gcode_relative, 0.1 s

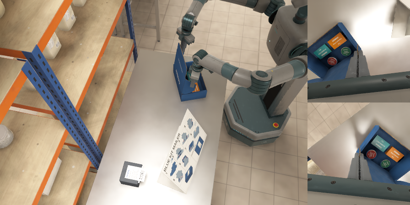R 704 -150 206, 10 0 -99, -44 90 -5, 2. L 706 141 205, 10 0 -99, 44 89 5, 2. Base. Camera 1044 1074 1626, -5 -51 -86, -98 17 -5

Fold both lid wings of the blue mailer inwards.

T1 G91 G1 X-2.7 Y4.8 Z-1.4 A1.0 B-1.2 C-6.0 S0.0
T2 G91 G1 X-3.2 Y-5.1 Z-1.3 A-0.7 B-0.8 C5.9 S0.1
